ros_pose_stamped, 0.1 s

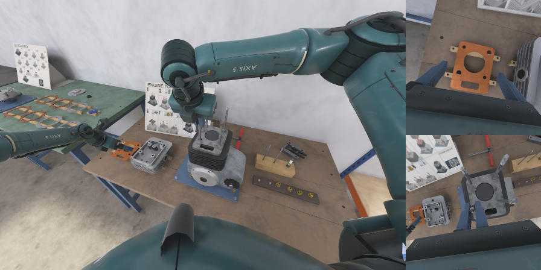R 450 -43 321, 38 -20 -90, -47 -88 0, 10. L 638 351 61, 45 -22 -87, -47 -88 -1, 110. Base. Head -7 43. Camera 111 -10 582, 73 -9 -68, -13 -99 0
right_pose: {position: {x: 0.4496, y: -0.0431, z: 0.3212}, orientation: {x: 0.947, y: -0.235, z: 0.212, w: 0.052}}
right_gripper: {position: 0.0104}
left_pose: {position: {x: 0.6378, y: 0.3512, z: 0.0609}, orientation: {x: 0.937, y: -0.235, z: 0.253, w: 0.056}}
left_gripper: {position: 0.1100}
base: {forward: 0.0000, left: 0.0000, turn_left: 0.000}
head: {pan: -0.127, tilt: 0.749}

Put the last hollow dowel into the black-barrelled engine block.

right_pose: {position: {x: 0.4496, y: -0.0432, z: 0.2932}, orientation: {x: 0.947, y: -0.234, z: 0.212, w: 0.052}}
right_gripper: {position: 0.0080}
left_pose: {position: {x: 0.6379, y: 0.3512, z: 0.0609}, orientation: {x: 0.937, y: -0.235, z: 0.253, w: 0.056}}
base: {forward: 0.0000, left: 0.0002, turn_left: 0.000}
head: {pan: -0.124, tilt: 0.749}
